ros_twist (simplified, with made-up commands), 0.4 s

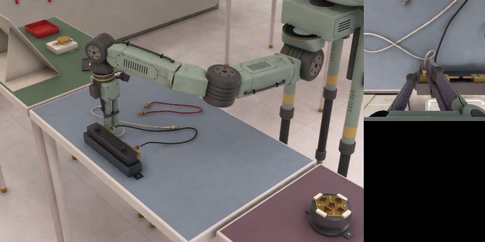R 787 -258 60, 0 1 -100, -6 100 1, 15. Base. Camera 1411 983 938, -49 -68 -54, -80 60 -2

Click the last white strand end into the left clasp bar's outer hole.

twist: {linear: {x: -0.013, y: 0.001, z: 0.038}, angular: {x: -0.03, y: -0.03, z: -0.02}}
gripper: {position: 0.015}
cmd_vel: {linear: {x: 0.000, y: 0.000}, angular: {z: 0.000}}
